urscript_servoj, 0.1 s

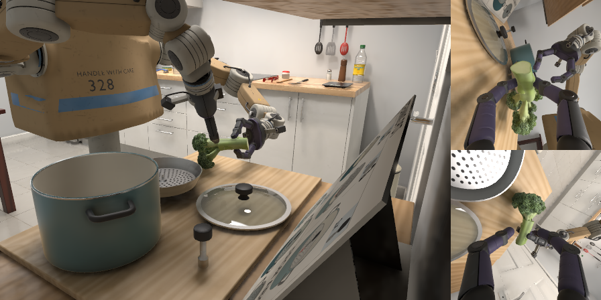R joints 109 14 -107 66 -52 50 30, 456 -30 142, -19 60 -77, -59 56 58, 40, tips 0 -28 146, 0 28 146. L joints 67 33 -95 70 10 53 -125, 476 46 91, 2 -100 2, -25 2 97, 21, tips 0 18 145, 0 -20 146. Torso joints 454. Base. Camera 870 -644 341, -50 80 -32, 85 53 2
servoj([1.9109, 0.2383, -1.8701, 1.1586, -0.9094, 0.8741, 0.5314]) # right
rq_move(174) # right
set_thumb([0.000, -0.028, 0.146]) # right
set_index([0.000, 0.028, 0.146]) # right
servoj([1.1650, 0.5833, -1.6562, 1.2208, 0.1669, 0.9169, -2.1776]) # left
rq_move(212) # left
set_thumb([0.000, 0.018, 0.145]) # left
set_index([0.000, -0.020, 0.146]) # left
set_torso([0.454])
set_base([0.000, 0.000, 0.0000])

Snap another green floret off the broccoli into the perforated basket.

servoj([1.9016, 0.2425, -1.8595, 1.1739, -0.9075, 0.8540, 0.5415]) # right
rq_move(179) # right
set_thumb([0.000, -0.026, 0.145]) # right
set_index([0.000, 0.025, 0.146]) # right
servoj([1.1644, 0.5833, -1.6552, 1.2209, 0.1669, 0.9171, -2.1758]) # left
rq_move(242) # left
set_thumb([0.000, -0.013, 0.127]) # left
set_index([0.000, 0.023, 0.122]) # left
set_base([0.000, 0.000, 0.0001])
